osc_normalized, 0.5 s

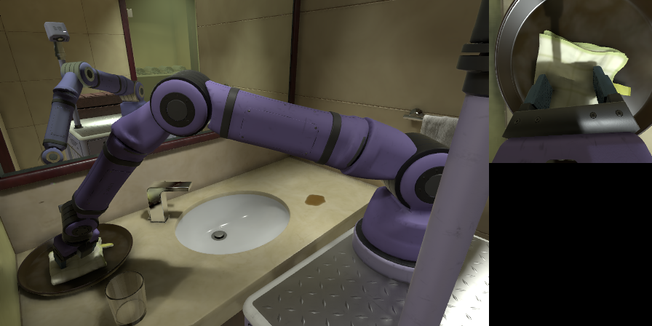R 850 502 835, 50 17 -85, 33 -94 1, 70. Camera 56 494 1367, 73 -56 -38, -61 -79 -1

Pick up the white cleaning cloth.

[-0.002, -0.001, -0.034, 0.000, 0.000, 0.000, -0.49]
